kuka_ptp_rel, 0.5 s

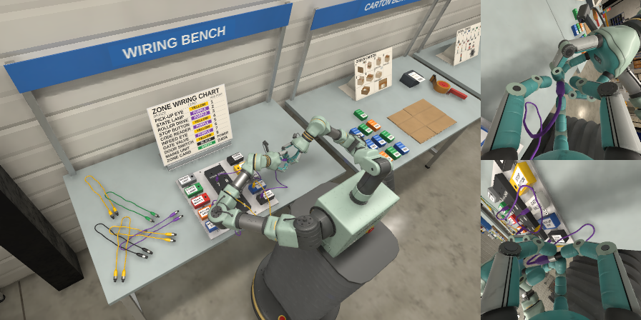R joints 55 40 -44 117 -120 102 5, 436 -80 149, -1 64 -77, -87 -39 -32, 11, tips 0 -16 131, 9 4 129, -13 7 131. L joints 60 32 -59 116 -107 63 -36, 437 -56 175, 1 -87 -50, 0 -50 87, 34, tips 0 25 147, 21 -13 147, -22 -12 147. Torso joints 373. Base. Camera -163 764 1332, 48 -42 -77, -58 -81 9

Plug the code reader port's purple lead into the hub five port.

R: GRIP(0.0)
R: SET_index({index_x 1.2, index_y -0.4, index_z 1.0})
L: PTP_REL {A1 -0.03, A2 -0.06, A3 -0.05, A4 0.01, A5 -0.10, A6 -0.05, A7 0.07}
L: GRIP(22.8)
L: SET_thumb({thumb_x 0.0, thumb_y -5.1, thumb_z 0.0})
L: SET_index({index_x -5.0, index_y 3.1, index_z 0.1})
L: SET_middle({middle_x 5.1, middle_y 3.0, middle_z 0.0})
